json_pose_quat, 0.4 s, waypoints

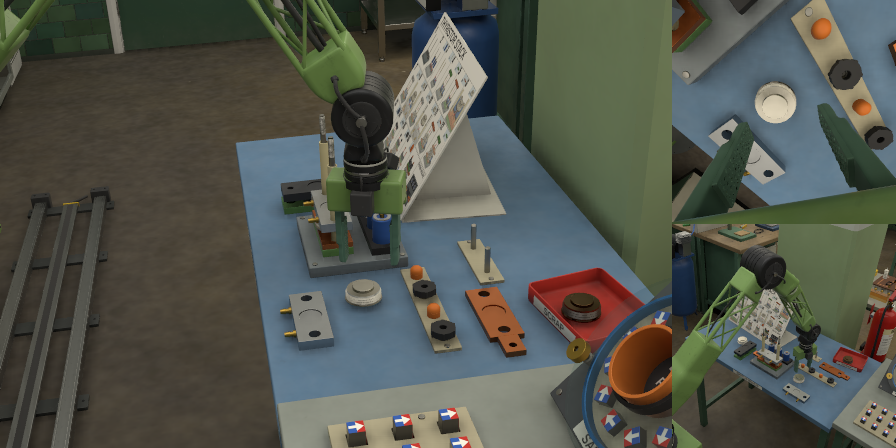R 802 -165 79, 0 0 -100, 93 -36 0, 68. Base. Camera 592 -1401 793, 11 88 -46, 99 -16 -5
{"arm": {"position": [0.802, -0.165, 0.079], "rotation": [0.000, -0.826, -0.564, -0.002], "gripper": 0.068}, "base": [0.000, 0.000, 0.000]}

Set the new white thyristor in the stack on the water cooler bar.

{"arm": {"position": [0.792, -0.161, 0.071], "rotation": [0.001, -0.822, -0.569, 0.001]}}
